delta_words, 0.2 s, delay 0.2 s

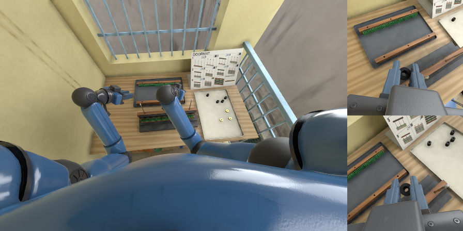R 39 541 423, 32 71 63, 89 0 -45, 21. L -244 516 382, 38 71 59, 84 0 -55, 20. Base. Camera 848, 0 90 44, 100 0 0

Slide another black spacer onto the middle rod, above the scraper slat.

R left 59 up 12 near 37 ccw 10 close 21 L right 49 down 12 near 24 cw 10 close 20 B500500500
